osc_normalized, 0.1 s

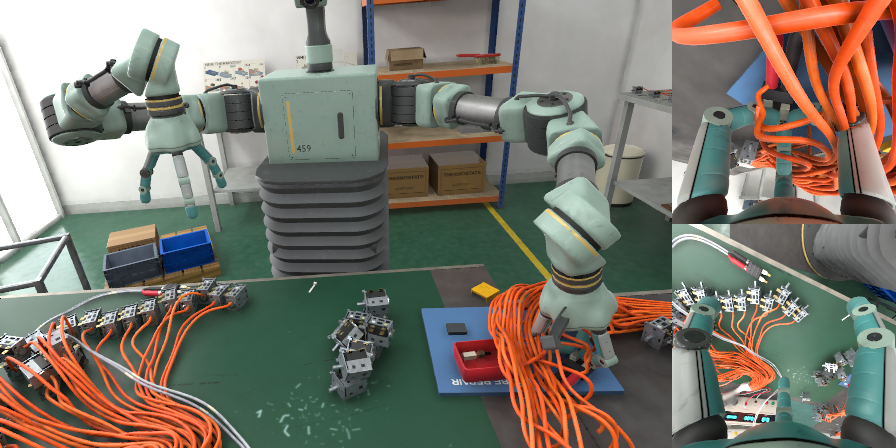R 400 -212 233, 0 0 -100, 0 100 0, 142, tips 0 -82 147, 71 41 147, -71 41 147. L 561 447 27, -14 23 -96, -17 -96 -21, 7, tips 0 13 132, 12 -6 133, -7 -4 131. Base. Camera 1094 165 510, -89 -13 -44, -11 99 -7

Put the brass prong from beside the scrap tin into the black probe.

[0.000, 0.000, 0.000, 0.000, 0.000, 0.000, -1.00, 0.000, 0.000, 0.000, 0.000, 0.000, 0.000, 0.000, 0.000, 0.000, 0.000, -0.006, -0.006, 0.000, 0.000, 0.000, 0.95, 0.000, 0.000, 0.000, 0.000, 0.000, 0.000, 0.000, 0.000, 0.000, 0.000, 0.000, 0.000]
